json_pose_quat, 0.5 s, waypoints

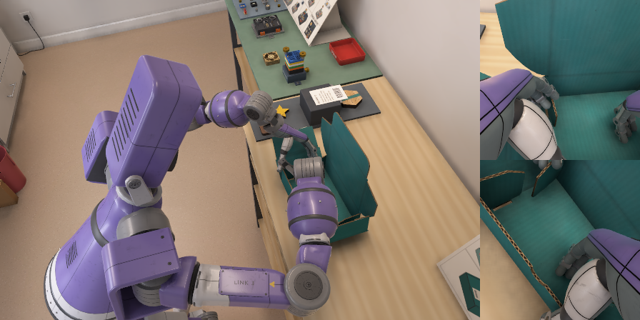R 499 -49 890, -42 -11 -90, 87 25 -43, 54, tips 16 12 125, 21 79 125, 4 83 124, -13 84 122. L 538 84 939, -17 -58 -80, -97 -3 23, 96, tips 15 15 122, 23 -108 121, 3 -105 125, -12 -109 120. Base. Camera 200 -595 1898, 15 62 -77, 93 -34 -10
{"right": {"position": [0.499, -0.049, 0.890], "rotation": [0.136, -0.588, -0.778, 0.175], "gripper": 0.054, "thumb": [0.016, 0.012, 0.125], "index": [0.021, 0.079, 0.125], "middle": [0.004, 0.083, 0.124], "ring": [-0.013, 0.084, 0.122]}, "left": {"position": [0.538, 0.084, 0.939], "rotation": [0.289, 0.703, -0.635, 0.137], "gripper": 0.096, "thumb": [0.015, 0.015, 0.122], "index": [0.023, -0.108, 0.121], "middle": [0.003, -0.105, 0.125], "ring": [-0.012, -0.109, 0.120]}, "base": [0.000, 0.000, 0.000]}

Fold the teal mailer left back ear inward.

{"right": {"position": [0.495, -0.052, 0.876], "rotation": [0.145, -0.586, -0.774, 0.193], "gripper": 0.063, "thumb": [0.016, 0.011, 0.124], "index": [0.021, 0.089, 0.125], "middle": [0.004, 0.088, 0.126]}, "left": {"position": [0.541, 0.085, 0.933], "rotation": [0.277, 0.703, -0.638, 0.151], "index": [0.016, -0.106, 0.122], "middle": [0.008, -0.111, 0.124]}}
